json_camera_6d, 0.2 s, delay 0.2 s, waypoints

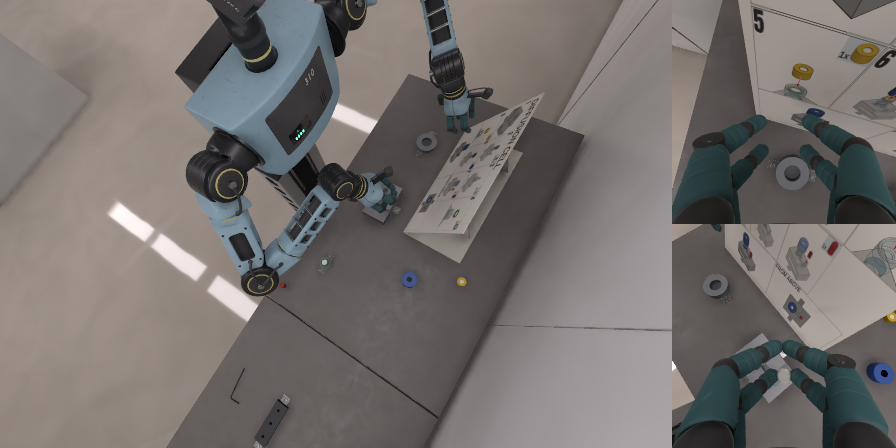R 147 -83 881, 66 6 75, 32 88 -35, 0, tips 19 -9 129, 19 6 128, -19 14 131, -19 -14 130. L 385 -308 947, 49 36 79, -30 93 -23, 36, tips 19 26 131, 19 -26 131, -19 -25 131, -19 26 131. Base. Camera 995, -19 -29 -94
{"right": {"position": [0.147, -0.083, 0.881], "rotation": [0.682, -0.465, -0.565, 0.316, 0.884, -0.346], "gripper": 0.000, "thumb": [0.019, -0.009, 0.129], "index": [0.019, 0.006, 0.128], "middle": [-0.019, 0.014, 0.131], "ring": [-0.019, -0.014, 0.130]}, "left": {"position": [0.385, -0.308, 0.947], "rotation": [0.817, 0.123, -0.564, -0.300, 0.925, -0.232], "gripper": 0.036, "thumb": [0.019, 0.026, 0.131], "index": [0.019, -0.026, 0.131], "middle": [-0.019, -0.025, 0.131], "ring": [-0.019, 0.026, 0.131]}, "base": [0.000, 0.000, 0.000]}

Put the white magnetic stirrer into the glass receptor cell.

{"right": {"position": [0.144, -0.125, 0.896], "rotation": [0.647, -0.550, -0.528, 0.429, 0.835, -0.344], "gripper": 0.005, "thumb": [0.019, -0.011, 0.130], "index": [0.019, 0.009, 0.129], "middle": [-0.019, 0.009, 0.129], "ring": [-0.019, -0.009, 0.128]}, "left": {"position": [0.385, -0.307, 0.946], "rotation": [0.815, 0.130, -0.565, -0.306, 0.924, -0.229], "gripper": 0.036, "thumb": [0.019, 0.027, 0.131], "index": [0.019, -0.026, 0.130], "middle": [-0.019, -0.025, 0.131], "ring": [-0.019, 0.026, 0.131]}, "base": [0.000, 0.000, 0.000]}
